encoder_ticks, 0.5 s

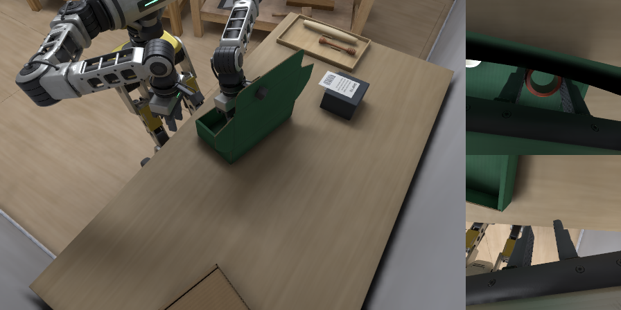R joints 100 44 -82 93 -82 104 20, 468 -214 1060, 0 0 -100, 50 -86 0, 30. L joints 102 -5 -103 54 -85 78 -120, 563 -59 998, 26 0 -97, 0 -100 0, 47. Torso joints 402. Base. Camera 947 -458 1696, -39 37 -84, 69 72 0
3183,2549,1111,3103,1113,3230,2275,30,3208,1987,881,2665,1079,2938,678,47,402,0,0,2048

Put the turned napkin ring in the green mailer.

3183,2550,1111,3104,1113,3230,2275,30,3131,1982,839,2670,1033,2865,699,37,402,0,0,2048
